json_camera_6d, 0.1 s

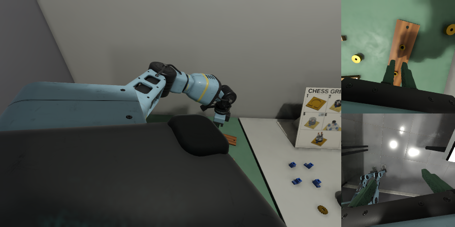R 457 440 -229, 0 77 64, 34 60 -72, 110. L 237 81 779, 0 77 64, 36 -60 72, 16. Base. Head 70 40. Camera 623, 0 -76 -64
{"right": {"position": [0.457, 0.440, -0.229], "rotation": [0.940, -0.223, 0.260, 0.342, 0.604, -0.720], "gripper": 0.110}, "left": {"position": [0.237, 0.081, 0.779], "rotation": [-0.933, -0.233, 0.273, 0.359, -0.597, 0.717], "gripper": 0.016}, "base": [0.000, 0.000, 0.000], "head": [1.220, 0.700]}

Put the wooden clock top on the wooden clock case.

{"right": {"position": [0.457, 0.440, -0.229], "rotation": [0.940, -0.223, 0.260, 0.342, 0.604, -0.720], "gripper": 0.110}, "left": {"position": [0.248, 0.087, 0.785], "rotation": [-0.930, -0.235, 0.282, 0.367, -0.604, 0.708], "gripper": 0.016}, "base": [0.000, 0.000, 0.000], "head": [1.220, 0.700]}
